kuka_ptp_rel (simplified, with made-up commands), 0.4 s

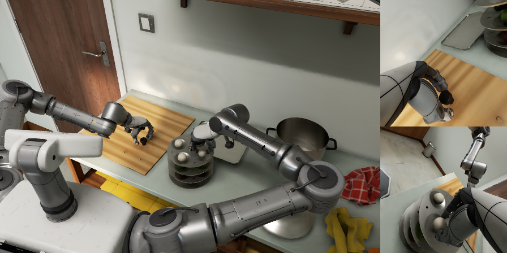R joints 74 82 -62 126 114 -53 -42, 544 -211 977, 21 1 -98, -7 100 0, 14, tips 15 29 134, 17 71 135, 7 47 74, -11 45 66. L joints 90 56 -104 114 48 -40 71, 660 94 860, 0 0 -100, -86 51 0, 46, tips 13 -20 134, 26 -81 136, 7 -82 135, -11 -43 72. Torso joints 628. Base. Camera -237 -385 1768, 74 21 -64, 27 -96 -1

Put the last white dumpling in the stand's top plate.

R: PTP_REL {A1 0.86, A2 0.16, A3 -1.81, A4 0.21, A5 -0.04, A6 0.76, A7 -0.61}
R: GRIP(0.2)
R: SET_middle({middle_x 0.1, middle_y 0.0, middle_z -0.9})
L: PTP_REL {A1 0.06, A2 0.06, A3 0.01, A4 0.09, A5 0.03, A6 -0.04, A7 0.01}
